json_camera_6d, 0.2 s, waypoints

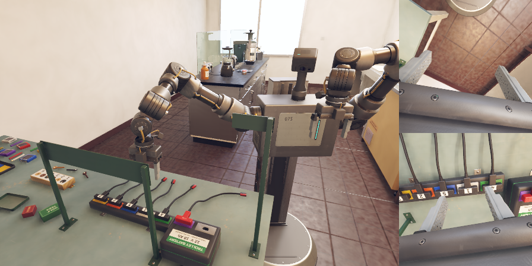R -197 160 877, 1 92 39, 96 9 -25, 64. L 486 7 867, 2 91 42, 100 -1 -2, 110. Base. Camera 691, -2 -91 -42
{"right": {"position": [-0.197, 0.160, 0.877], "rotation": [0.271, -0.377, 0.885, 0.962, 0.094, -0.255], "gripper": 0.064}, "left": {"position": [0.486, 0.007, 0.867], "rotation": [0.010, -0.419, 0.908, 1.000, -0.011, -0.016], "gripper": 0.110}, "base": [0.000, 0.000, 0.000]}

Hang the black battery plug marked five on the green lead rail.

{"right": {"position": [-0.236, 0.195, 0.891], "rotation": [0.321, -0.364, 0.874, 0.947, 0.117, -0.299], "gripper": 0.064}, "left": {"position": [0.486, 0.007, 0.867], "rotation": [0.010, -0.419, 0.908, 1.000, -0.011, -0.016], "gripper": 0.110}, "base": [0.000, 0.000, 0.000]}
